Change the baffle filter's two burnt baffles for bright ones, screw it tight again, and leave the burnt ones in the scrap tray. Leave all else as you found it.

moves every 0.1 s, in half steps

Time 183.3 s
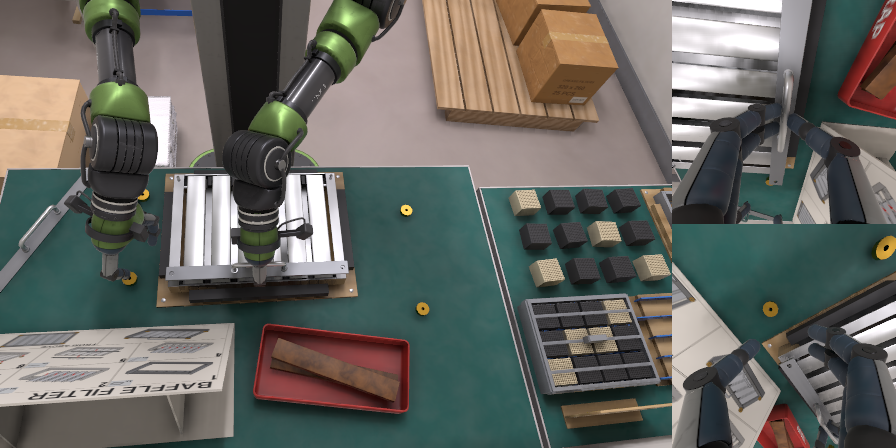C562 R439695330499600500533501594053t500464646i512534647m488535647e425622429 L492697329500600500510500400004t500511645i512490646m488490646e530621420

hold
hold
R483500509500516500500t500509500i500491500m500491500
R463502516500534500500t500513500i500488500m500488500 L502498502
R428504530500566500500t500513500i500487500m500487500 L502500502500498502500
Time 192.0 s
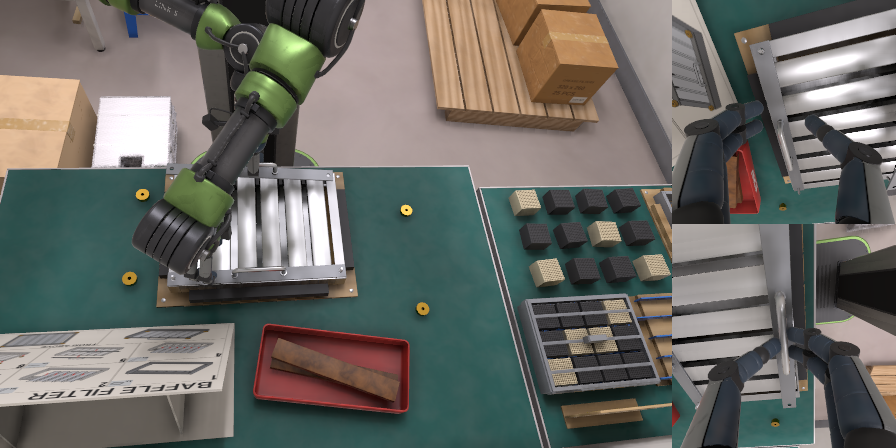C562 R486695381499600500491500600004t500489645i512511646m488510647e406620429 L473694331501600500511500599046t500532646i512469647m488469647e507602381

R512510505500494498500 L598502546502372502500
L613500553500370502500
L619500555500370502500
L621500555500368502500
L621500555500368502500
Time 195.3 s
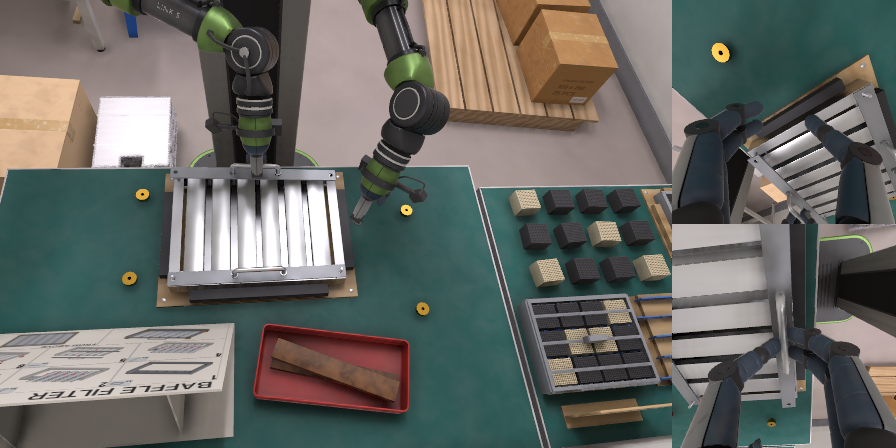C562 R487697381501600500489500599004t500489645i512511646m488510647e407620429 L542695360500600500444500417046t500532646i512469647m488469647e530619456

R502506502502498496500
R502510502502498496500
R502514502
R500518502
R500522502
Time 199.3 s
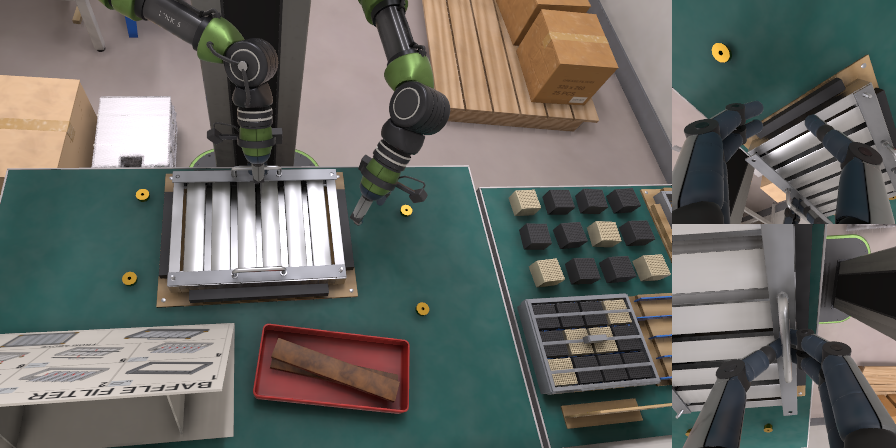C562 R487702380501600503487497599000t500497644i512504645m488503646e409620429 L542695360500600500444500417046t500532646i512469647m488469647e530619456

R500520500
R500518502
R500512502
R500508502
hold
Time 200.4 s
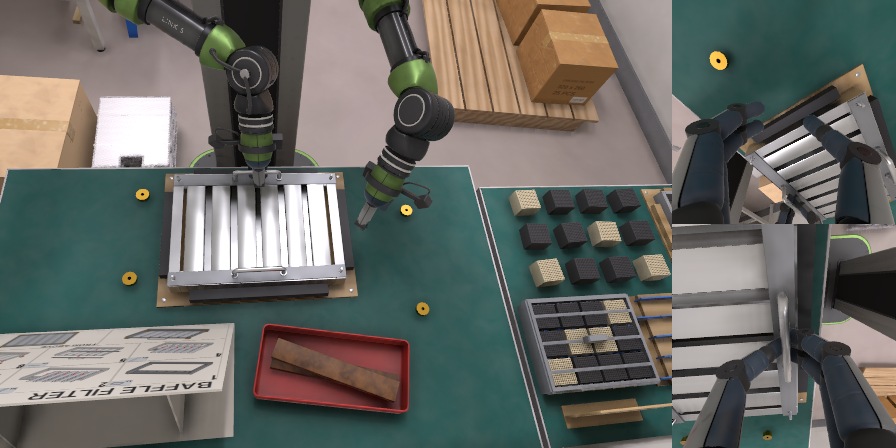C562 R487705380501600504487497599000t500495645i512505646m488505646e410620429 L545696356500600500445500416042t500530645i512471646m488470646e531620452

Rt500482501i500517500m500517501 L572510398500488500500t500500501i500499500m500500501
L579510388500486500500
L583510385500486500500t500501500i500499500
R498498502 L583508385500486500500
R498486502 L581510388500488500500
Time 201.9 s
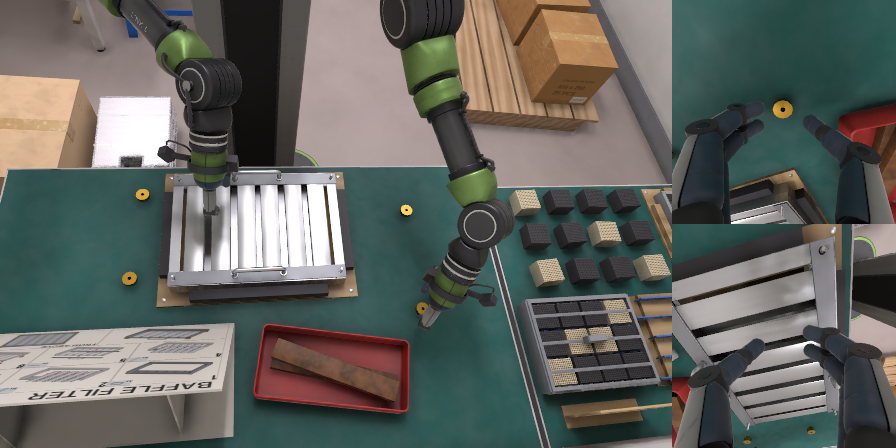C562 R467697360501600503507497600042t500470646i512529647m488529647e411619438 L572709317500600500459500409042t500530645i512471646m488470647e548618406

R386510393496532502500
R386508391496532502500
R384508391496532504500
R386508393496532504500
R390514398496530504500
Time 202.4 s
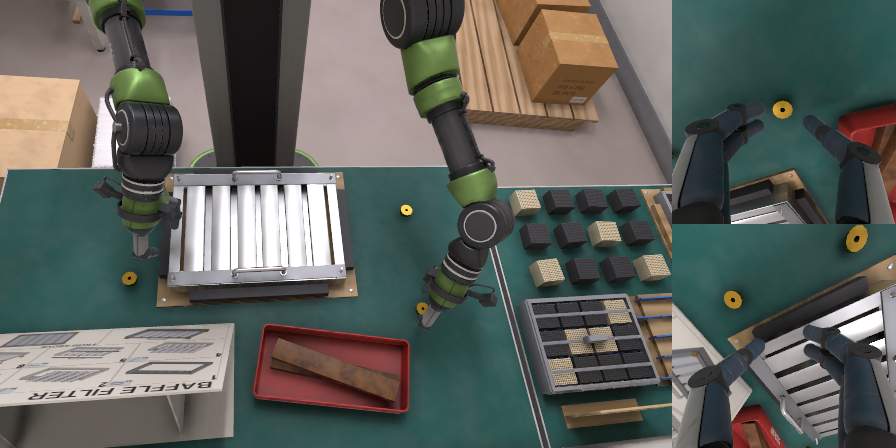C562 R445699338501600502529498596042t500470646i512529647m488529647e423621434 L572709317500600500459500409042t500530645i512471646m488470647e548618406

R409530417496526502500
R431546438498518502500
R458554464498512502500
R479550483
R492534496
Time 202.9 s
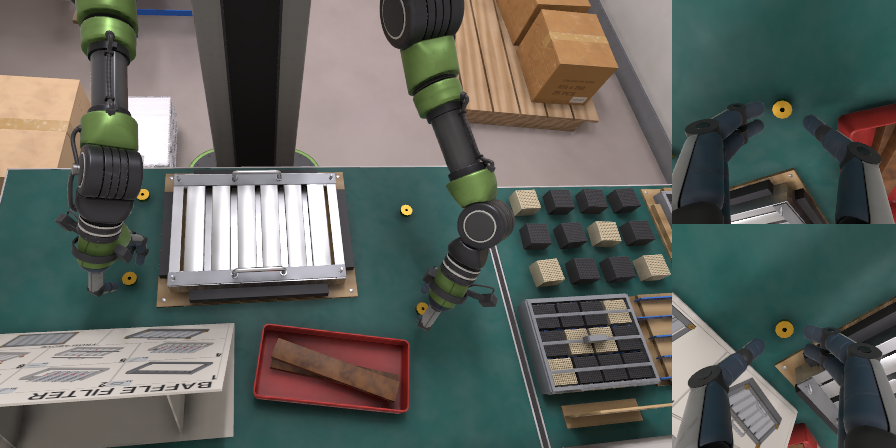C562 R432707326501600501541499591042t500470646i512529647m488529647e427622423 L572709317500600500459500409042t500530645i512471646m488470647e548618406

hold
hold
hold
hold
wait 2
R500506502 L500508502
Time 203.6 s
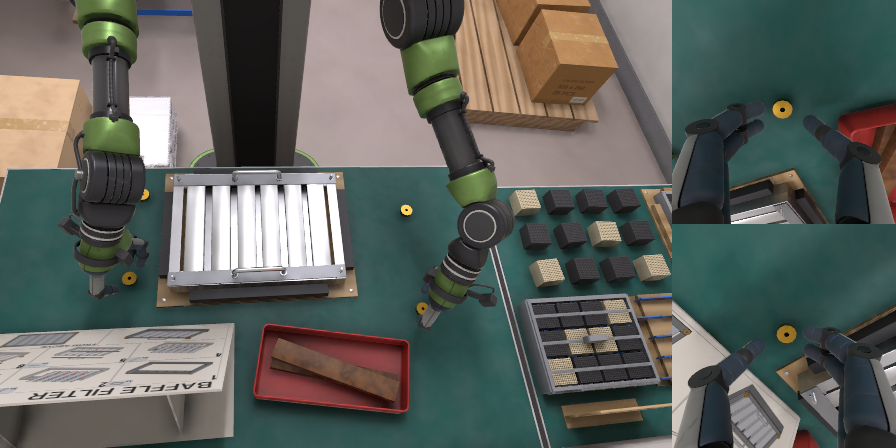C562 R432709326500600500541500591042t500470646i512529647m488529647e427622422 L572709317500600500459500409042t500530645i512471646m488470647e548618406

R500516502 L500516502
R500530502 L500530502
R500538502 L498538500500498500500
R500534502 L498534502
R500524502 L498526502
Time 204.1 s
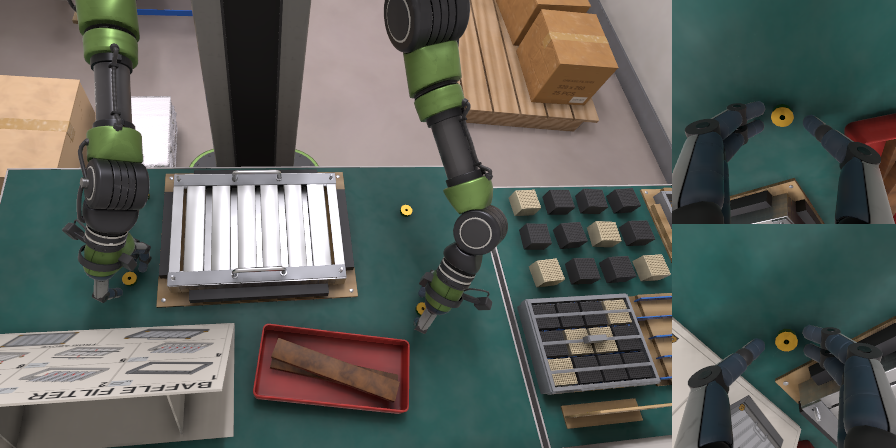C562 R432715326500600500541500591042t500470646i512529647m488529647e427622419 L572715317500600500459500409042t500530645i512471646m488470647e549617402

R500514502
hold
hold
Rt500505500i500496500m500495500 Lt500497501i500503501m500505500
Ri500495500 Lt500496500i500504500m500505500
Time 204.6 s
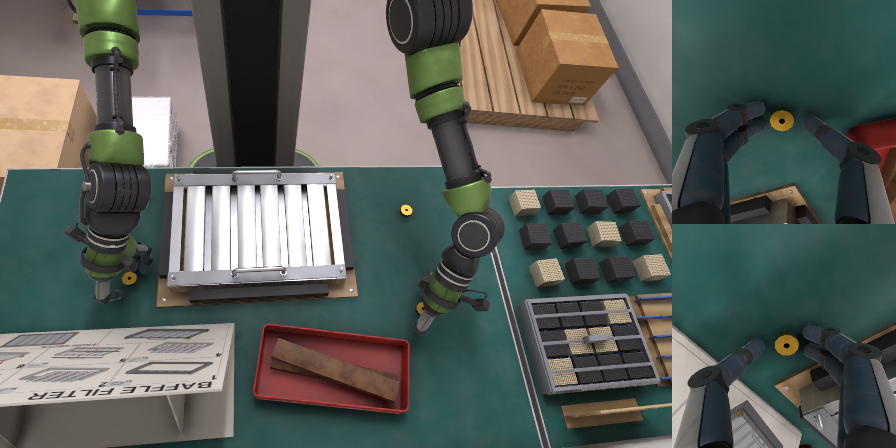C562 R432716326500600500541500591042t500470646i512528647m488529647e427622418 L572716317500600500459500409041t500530645i512471646m488471647e550616401

Rt500506500 Lt500496500i500505500
Rt500506500i500495500m500494500 Lt500495500i500506500m500506500
Rt500506500i500495500 Lt500495500i500505500
Rt500506499i500495500m500494499 Lt500495500i500505500
Rt500506499i500495500m500494499 Lt500495500i500505500m500506500
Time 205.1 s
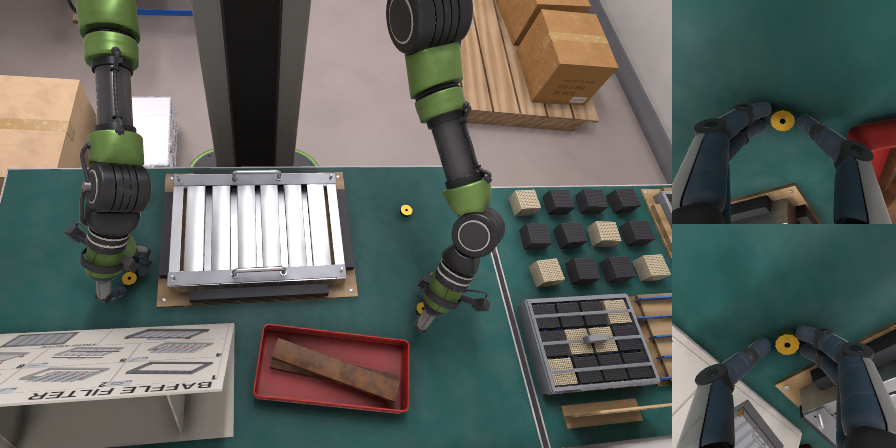C562 R432716325500600499541500591029t500477646i512521646m488525647e427622418 L572716317500600500459500409030t500523645i512478647m488472647e550616401

Rt500506499i500495500m500494499 Lt500495500i500505500
Rt500505500i500495500m500495500 Lt500495500i500505500
Rt500505500i500495500m500496500 Lt500495500i500505500m500502499
Rt500502500i500495500m500496500 Lt500498499i500502499m500504499
Rt500499500i500497500m500496500 Lt500494497i500505498m500508498
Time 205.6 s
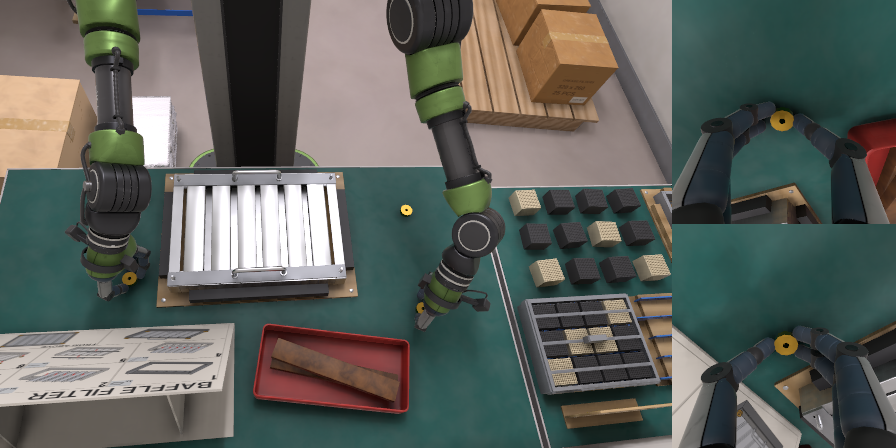C562 R432716326500600500541500591019t500482646i512518647m488518646e427622418 L572716317500600500459500409023t500517646i512482647m488473647e550616401

Rt500501499i500498499m500501500 Lt500490495i500509496m500510497
Rt500506498i500495498m500497499 Lt500489495i500511496m500509497
Rt500511496i500491497m500494498 Lt500491497i500512496m500507498
Rt500514495i500489497m500491497 Li500512496
Ri500489497m500491497 Lt500493498m500505499
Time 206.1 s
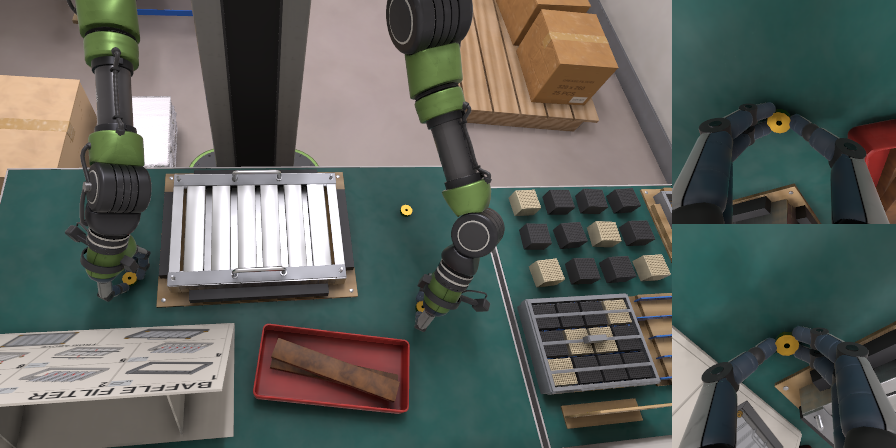C562 R432717326500600500541500591015t500485645i512518646m488517646e427622418 L572717317500600500459500409015t500514644i512482646m488480645e550616401

R498498502t500511496 L500496502
R498494502 L498488502t500492497i500512496m500505499
R498482502m500490496 L500464502t500493498i500510497m500504499
R500466502i500489496 L498438502t500495499i500508498m500502500
R500444504 L496418504
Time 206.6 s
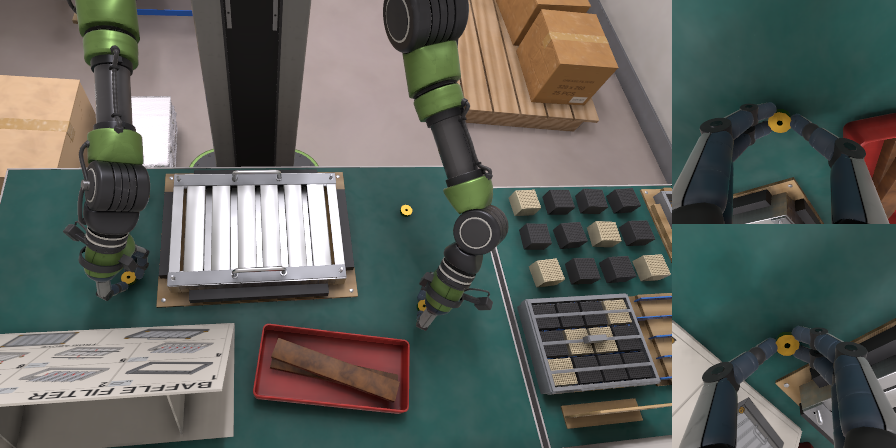C562 R432714326500600500541500591015t500485644i512517647m488517646e427622420 L572712317500600500459500409016t500515644i512483646m488480645e549617404

R502428504500498500500 L488412507
R506426502500496500500 L463428516t500494498i500509497m500503499
R516432501500494500500 L437454524t500492497i500510497m500504499
R534450498500486500500 L410476535t500491496i500511496m500505498
R554468495500478500500 L394488538t500492497i500510497m500504499
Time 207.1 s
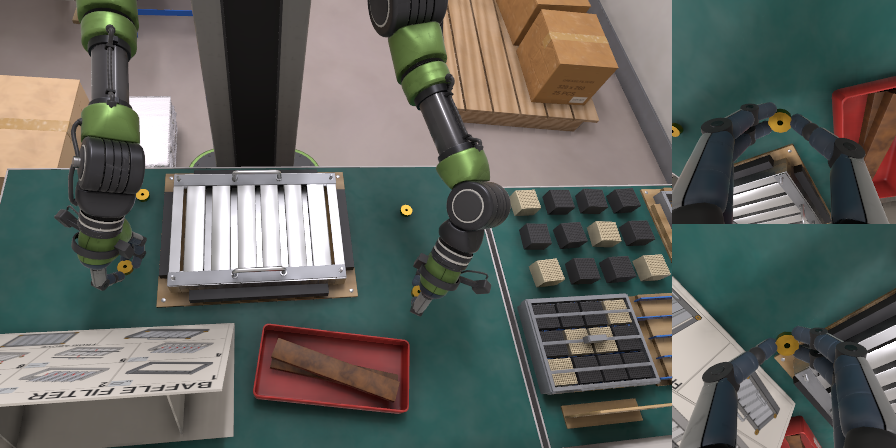C562 R434701326500600500538500593015t500485645i512517647m488516646e426622424 L564700320500600500459500409016t500515644i512483646m488480645e543620415

R572482494502470500500 L385494542500502500500t500495498i500508497m500502499
R585488493500466500500 L381496543
R580494495500466500500 L381496545
R570498496500470498500 L385496544
R550502497500480498500 L404498537
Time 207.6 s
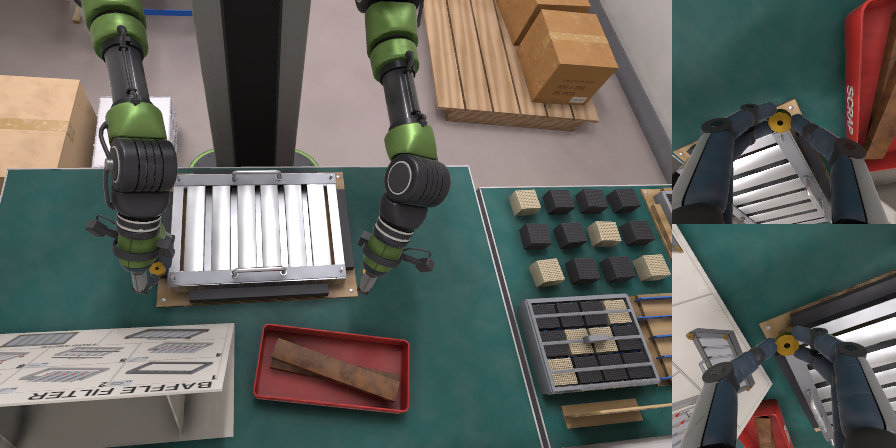C562 R449699324499600500517500599015t500485645i512517647m488516646e427622422 L540699328501600500459500409016t500515644i512484646m488480645e537622428

R530506500500488498500 L426502528t500494498
R514508501 L455508517
R506508500 L477512511
R502506500 L492510506
R500506502 L498508504
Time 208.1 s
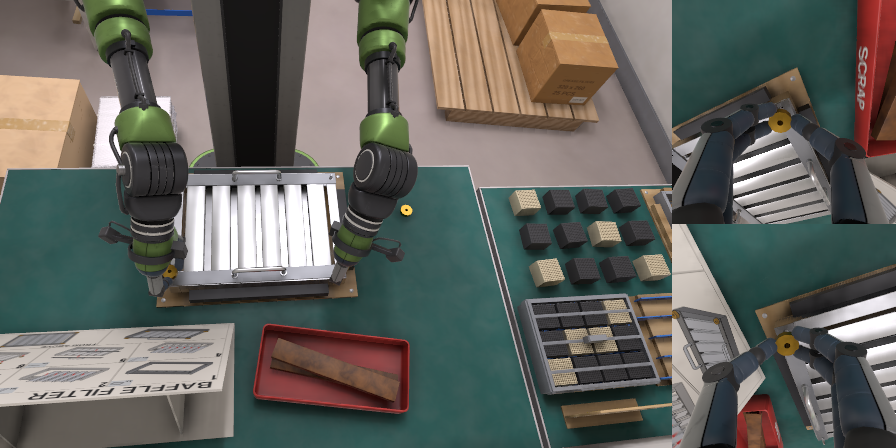C562 R453701324500600500512500599015t500485645i512517647m488516646e427622420 L530701332500600500459500409016t500515644i512484646m488480645e537622431

L498504502
hold
hold
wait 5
R500500502 L502500502
R500504502 L502504500
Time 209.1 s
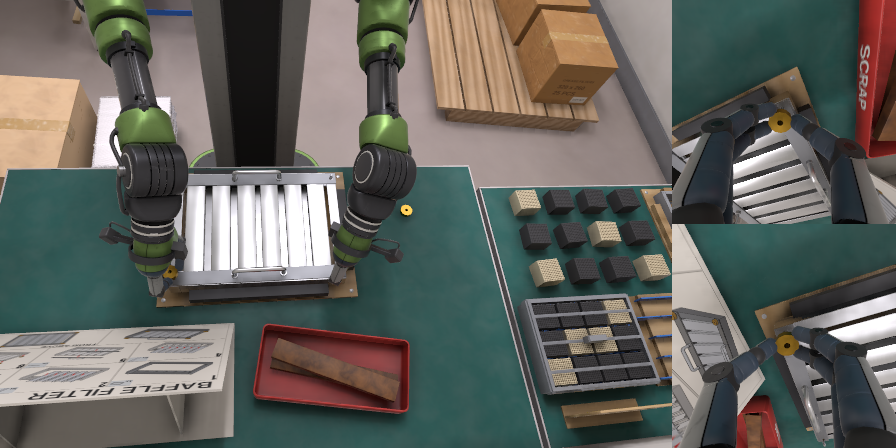C562 R453701324500600500512500599015t500485645i512517647m488516646e427622420 L530701332500600500458500409016t500515644i512484646m488480645e537622431

R502508502 L502508500
R502512502 L500512500
R502512500 L500514500
R500512500 L500512502
R500510502 L500508502
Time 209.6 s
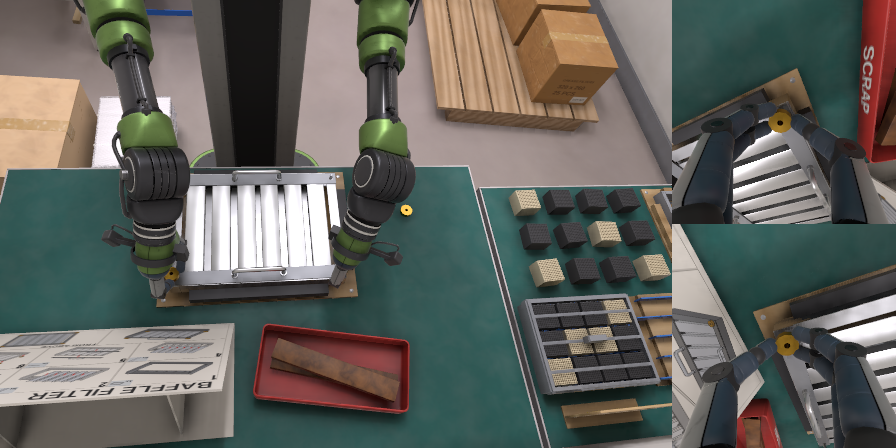C562 R453704324500600500512500599015t500485645i512517647m488516646e427622419 L530704332500600500459500409016t500515644i512484646m488480645e537622430

hold
hold
L500500502
hold
hold
R500502502500500502500t500512495i500487495m500489496 L500502502t500493498i500510497m500504499
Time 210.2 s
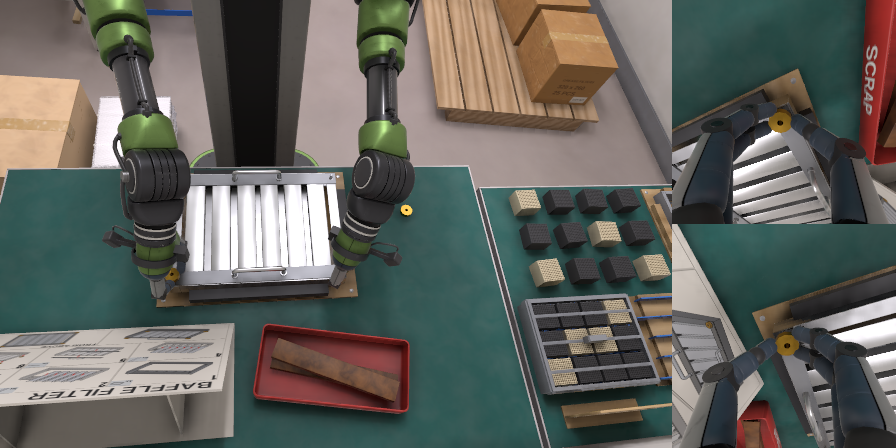C562 R453704324500600500512500599015t500485645i512517647m488516646e428622419 L530705332500600500458500409016t500515644i512484646m488480645e537622430

R500504502500506502500i500486495 L500504502500506500500
R498504502500532500500t500513495m500488496 L498504502500532500500t500492497i500511496
R498502502500564500500m500489496 L498502502500564500500t500491497m500504499
R498502502500598500500i500487495 L498502504500600500500t500490496i500512496m500505498
R498502502500622500500 L496502504500624500500t500488495i500513495m500506498
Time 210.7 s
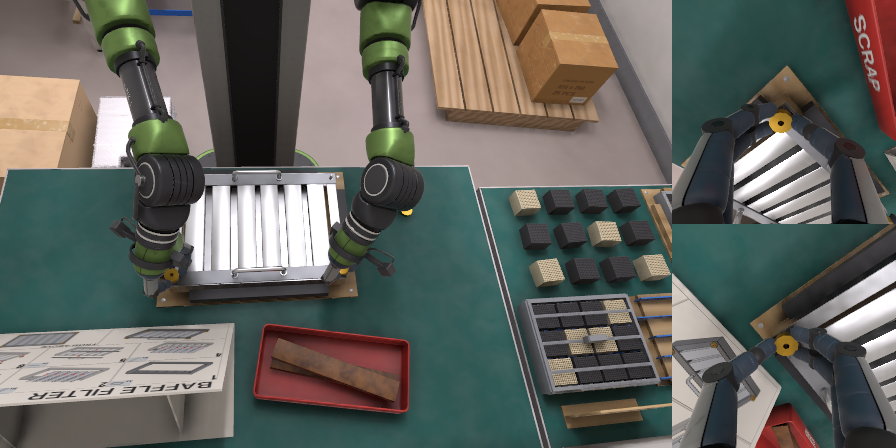C562 R453705324500600501547499588014t500484645i512516646m488516646e429622416 L530705332501600500428501430015t500515645i512485646m488482645e537622427

R496502502500636502500 L496502504500636502500t500486495i500514495m500507498
R496502502500642502500 L496502504500642502500i500513495
R498502502500644502500 L498500506502644502500t500487495
R498500504500644502500 L498500506502646502500
R498500504502646502500 L500502506504646502500
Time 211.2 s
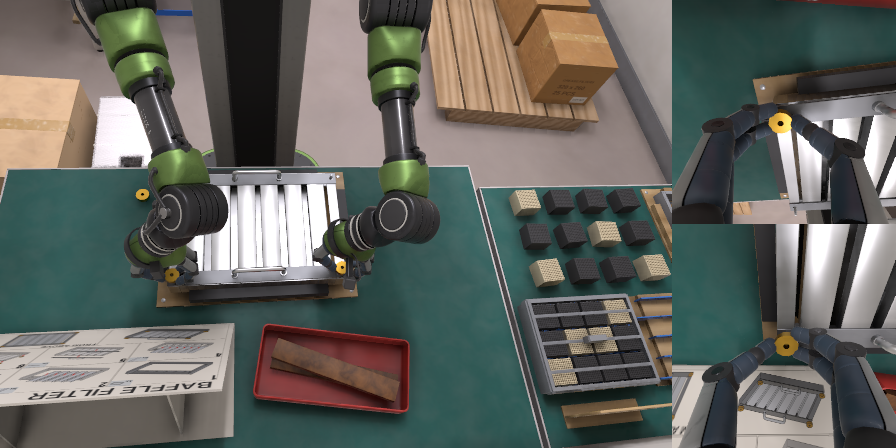C562 R453705325501600499599499510014t500484645i512516646m488515646e435620402 L530705333501600499402501522014t500515645i512485646m488482645e539620412

R498500504504646502500 L500500506504646502500
R500500504504646502500 L500500506504644500500
R500500504504644502500 L502500506502644500500
R500500504504644500500 L502500506502644500500
R500500504502644500500 L504500506502646498500
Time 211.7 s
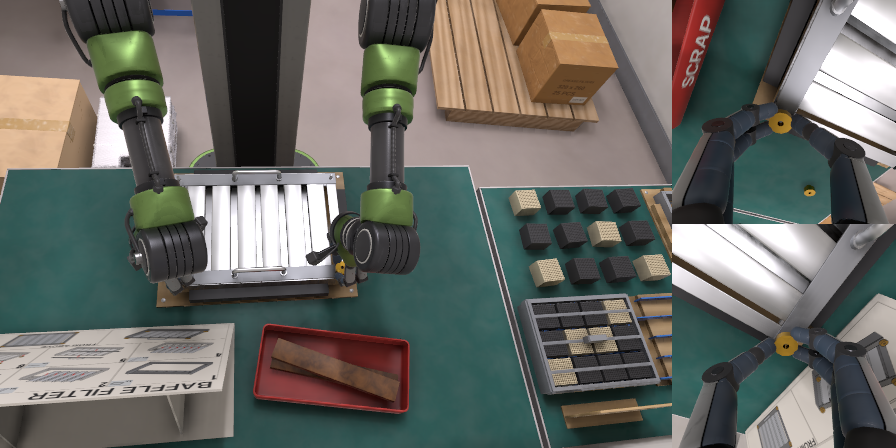C562 R453705325500600499561499421014t500484645i512516646m488515645e439615388 L530705333500600498466501594014t500515645i512485646m488482645e537616398

R500500502502646498500 L504500504504646498500
R502500502502646498500 L504500504502646498500
R502500502502646498500 L504500502502644498500
R502500502502646498500 L504500502502644496500
R502500500502646498500 L504500502500646496500
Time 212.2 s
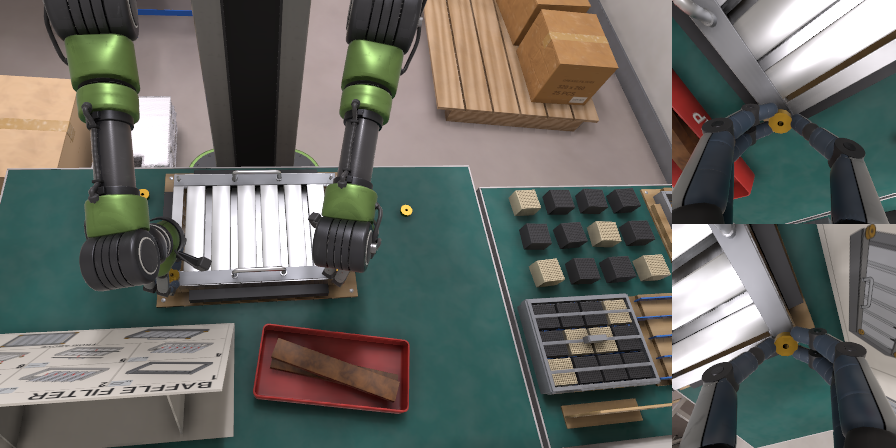C562 R453705325499600499466499406014t500484645i512516646m488515645e434615387 L531705333499600499561501579014t500515645i512485646m488482645e532616398

R502500500500646496500 L504500500500646496500
R502500500500646496500 L504500500500646496500
R502500500500646496500i500489496 L502500500500646496500
R502500498500646496500 L502500498498646498500
R500500498498646498500 L500500498498646498500
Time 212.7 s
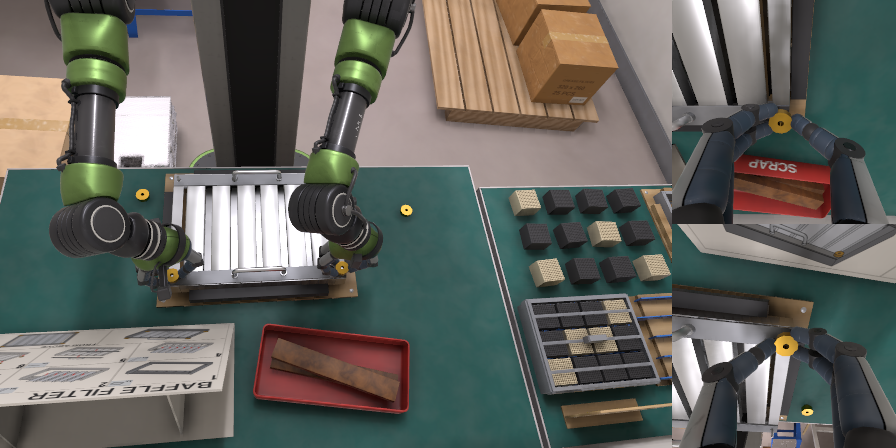C562 R454705325499600500402499479014t500484645i512516646m488515645e429620400 L531705333499600501599501490014t500515645i512485646m488482645e532620412

R500500498498646498500 L500500498498646498500
R500500498498644498500 L500500498496644498500
R500500498498632498500 L498500498496632498500
R500500498496616498500t500511496i500492497m500493497 L498500500496616500500t500490496i500510496m500505498
R500500498496588498500t500504499i500497499m500497499 L498500500496590500500t500497499i500503499m500502500
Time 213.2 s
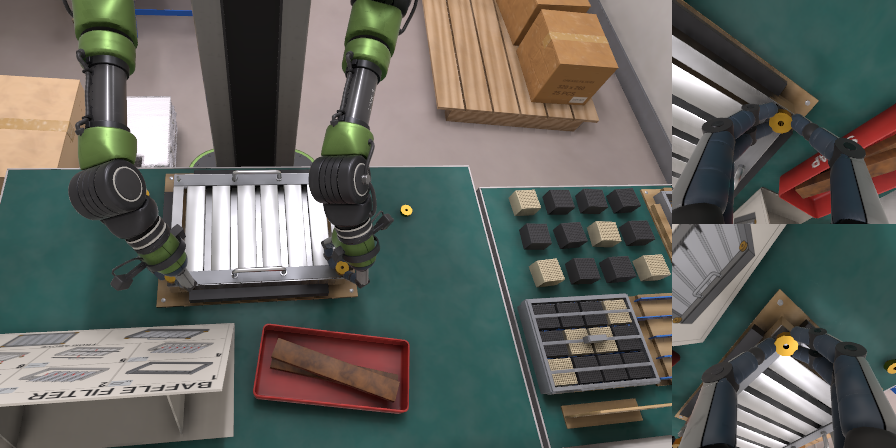C562 R454705325499600501424499565014t500484645i512516646m488516645e428622415 L531705332500600502552502415015t500515645i512485646m488482645e536622426

R500500500496562498500t500499500i500501500m500501500 L500500500496562500500t500501500i500499500m500499500
R500500500496536500500t500498500i500502500m500502500 L500500500496536500500t500502500i500498500m500498500
R500500500t500496500i500503500m500503500 Lt500503500i500497500m500496500
Rt500496500i500504500m500504500 Lt500504500i500496500m500495500
Rt500490500i500510500m500510500 Lt500511500i500490500m500489501
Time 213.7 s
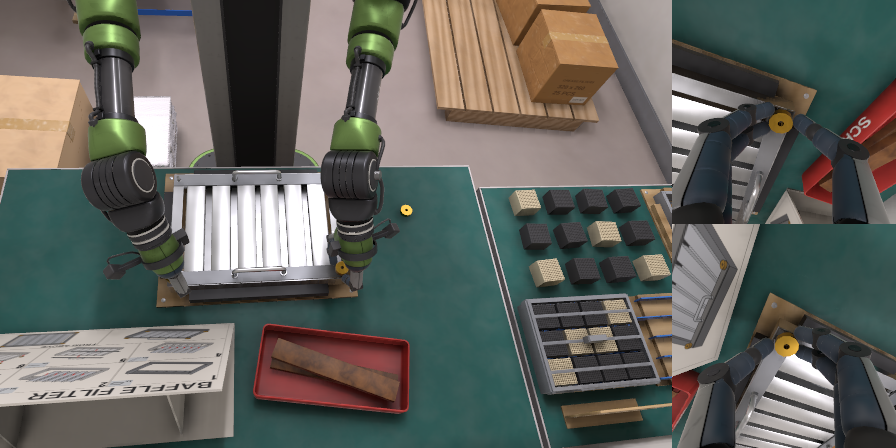C562 R454705324500600500439500579023t500479645i512520646m488520646e427622419 L531705332500600500533500406024t500520645i512480646m488477645e536622430

Ri500510500 Lt500509500m500492501
Ri500506500m500506500 Li500494500m500496501
Rm500502500 Lm500501501
R498496502500484500500m500500501 L500498504500484500500
R498494504500454500500m500500501 L498494504500454500500
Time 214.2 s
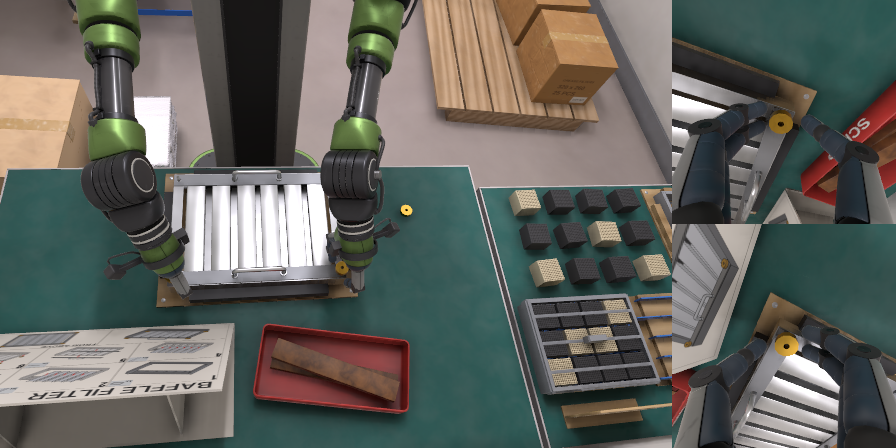C562 R454705324499600500436500577038t500472645i512528646m488527646e427622419 L531705332500600500537500407038t500528645i512473646m488473647e536622430

R498492502500418500500 L498492506500418500500
R500494502500386500500 L498492504500388500500
R500494502500368498500 L500494502500368498500t500501501
R502494500500358498500 L500494500500358498500
R502494500500356496500 L502496500500354498500
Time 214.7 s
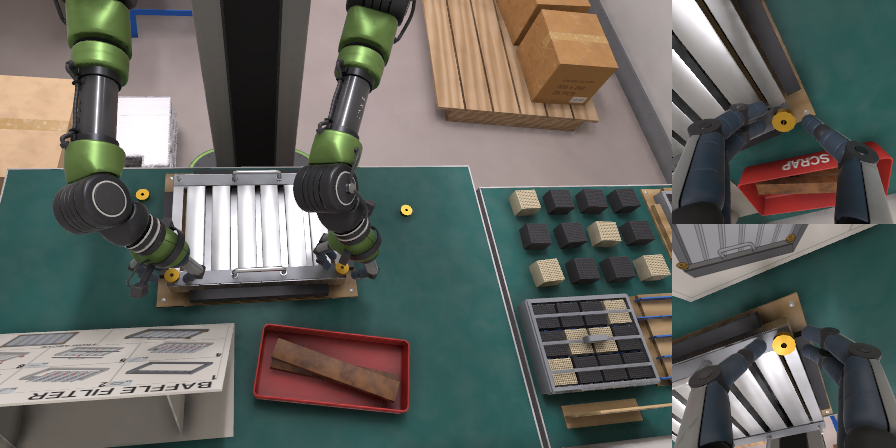C562 R453704325499600499400499506038t500472645i512528646m488527647e428621410 L531704333498600500593501463038t500529646i512473646m488473647e534621421

R502496502500354498500 L502496502500354498500
R500496504502354498500 L502496504502354498500
R500496506502354500500 L502496504502354498500
R500496504504354500500 L500496504504354498500
R500496504504354500500 L500498504504354500500
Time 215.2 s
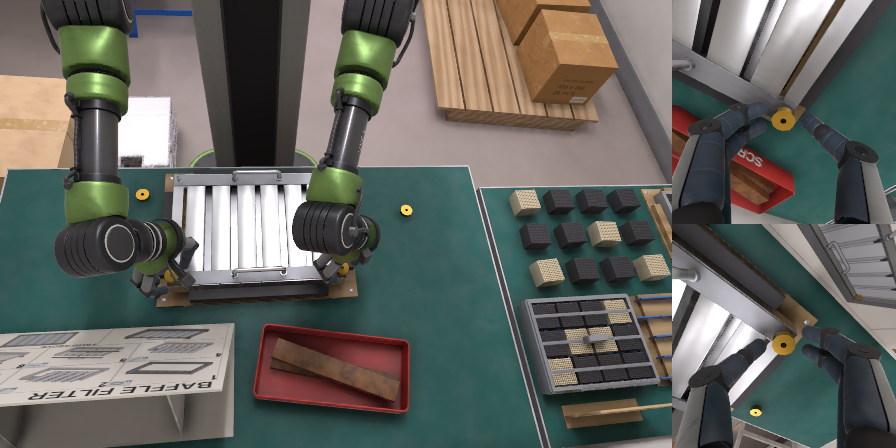C562 R453704325500600498443499418038t500472645i512528646m488527647e431617393 L531704333500600498580501560038t500529646i512473646m488473647e531618404

R500496504502354502500 L500498504504354500500
R500496504502354502500 L500498506504356502500
R500498504502354502500 L498496506502356502500
R498498504502354502500 L498496504502354502500
R498496504502354502500 L500496504502354502500
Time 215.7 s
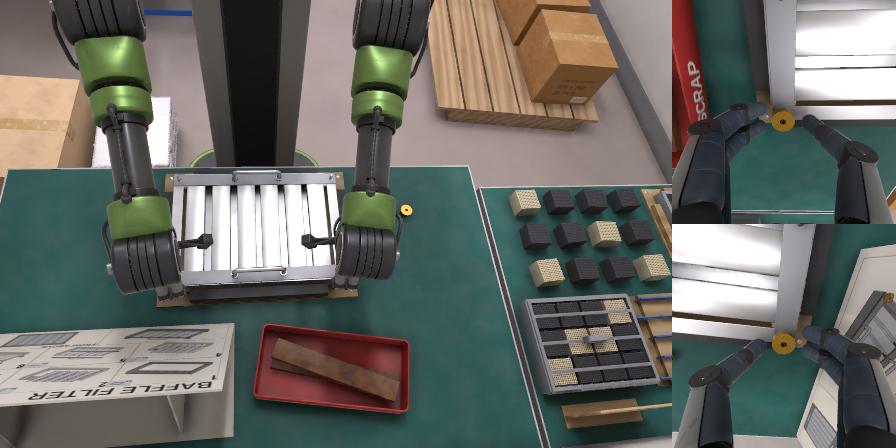C562 R453704325501600500540499409038t500472645i512528646m488527647e437614386 L530704333501600499490501600038t500529646i512473646m488473647e534615396

R498496504500354502500 L500496504502354502500
R498498502500354502500 L498498504502354502500
R498498502500354504500 L498498502502354502500
R498498502500354504500 L498498502500354502500
R498498502498354502500 L498496502500354502500
